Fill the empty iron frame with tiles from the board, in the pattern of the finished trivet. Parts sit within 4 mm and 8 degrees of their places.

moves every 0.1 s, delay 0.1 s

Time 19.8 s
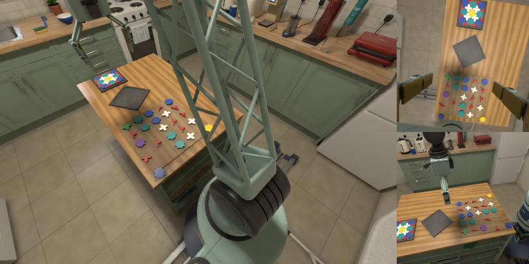C554 R402594420500600500574500568176e472458340

hold
B500498500
B500493500
B500485500
B500477500
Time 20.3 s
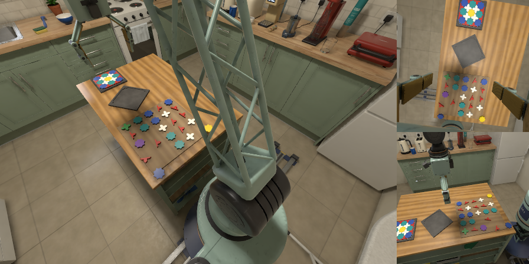C554 R402594420500600500574500568176e472458339

B500470500
B500464500
B500457499
B500451499
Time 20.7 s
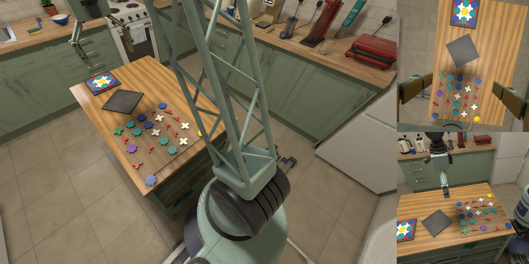C554 R402594420500600500574500568176e472458340

B500446500
B500442500
B500437500
B500434499
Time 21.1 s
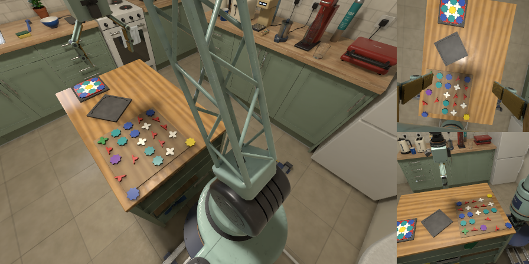C554 R402594420500600500574500568176e472458340

B500432499
B501430499
B501429500
B500429500
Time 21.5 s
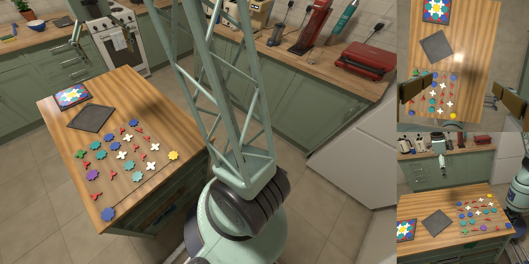C554 R402594420500600500574500568176e469458337

B500430500
B500432500
B500435499
B501438499
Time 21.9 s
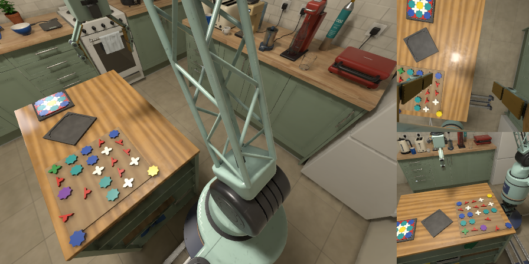C554 R402594420500600500574500568176e469458337

B501442499
B500446500
B500451500
B500457500
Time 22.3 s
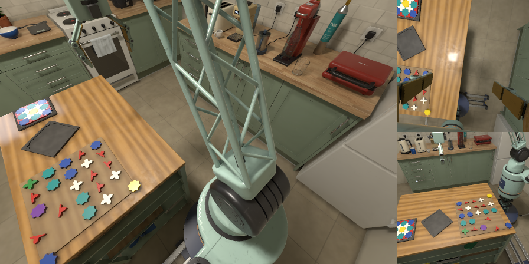C554 R402594420500600500574500568176e472458340

B500464500
B500471500
B500478500
B500485500
